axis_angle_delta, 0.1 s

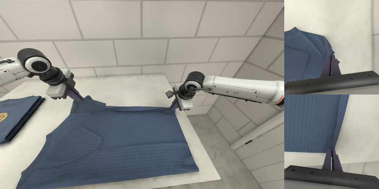R 558 -132 44, 31 7 -95, 92 21 32, 5. L 486 399 127, 31 7 -95, 92 21 32, 5. Base. Head 7 41. Camera 154 10 490, 75 9 -66, 12 -99 0

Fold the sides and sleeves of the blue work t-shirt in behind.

right position: -0.8 -0.2 0.2; rotation: 0.26 -0.97 0.00 3.5; gripper: 0.6
left position: -2.6 -0.5 1.1; rotation: 0.28 -0.96 0.00 3.0; gripper: 0.6
base: 0.0 0.0 0.0
head: -0.1 0.0
